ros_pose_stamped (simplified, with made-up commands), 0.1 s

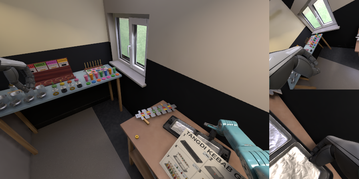R 449 -567 34, -16 17 -97, 65 -72 -23, 0, tips 16 38 124, 21 52 125, 4 51 125. L 491 370 503, 0 0 -100, -100 0 0, 10, tips 15 -35 125, 21 -59 125, 4 -59 125. Base. Head -6 36. Camera 109 -9 744, 80 -8 -59, -10 -99 0
right_pose: {position: {x: 0.4492, y: -0.5668, z: 0.0339}, orientation: {x: -0.928, y: -0.355, z: 0.043, w: 0.108}}
right_gripper: {position: 0.0000}
right_thumb: {thumb_x: 0.0155, thumb_y: 0.0381, thumb_z: 0.1239}
right_index: {index_x: 0.0207, index_y: 0.0523, index_z: 0.1250}
right_middle: {middle_x: 0.0039, middle_y: 0.0514, middle_z: 0.1247}
left_pose: {position: {x: 0.4909, y: 0.3696, z: 0.5034}, orientation: {x: 0.707, y: -0.708, z: 0.001, w: 0.001}}
left_gripper: {position: 0.0095}
left_thumb: {thumb_x: 0.0150, thumb_y: -0.0345, thumb_z: 0.1247}
left_index: {index_x: 0.0209, index_y: -0.0588, index_z: 0.1249}
left_middle: {middle_x: 0.0037, middle_y: -0.0594, middle_z: 0.1252}
base: {forward: 0.0000, left: 0.0000, turn_left: 0.000}
head: {pan: -0.101, tilt: 0.635}

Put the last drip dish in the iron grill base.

right_pose: {position: {x: 0.4493, y: -0.5669, z: 0.0336}, orientation: {x: -0.926, y: -0.359, z: 0.043, w: 0.108}}
right_gripper: {position: 0.0018}
right_thumb: {thumb_x: 0.0155, thumb_y: 0.0361, thumb_z: 0.1242}
right_index: {index_x: 0.0208, index_y: 0.0542, index_z: 0.1253}
right_middle: {middle_x: 0.0038, middle_y: 0.0540, middle_z: 0.1250}
left_pose: {position: {x: 0.4910, y: 0.3696, z: 0.5034}, orientation: {x: 0.707, y: -0.708, z: 0.001, w: 0.001}}
left_gripper: {position: 0.0099}
left_thumb: {thumb_x: 0.0151, thumb_y: -0.0347, thumb_z: 0.1248}
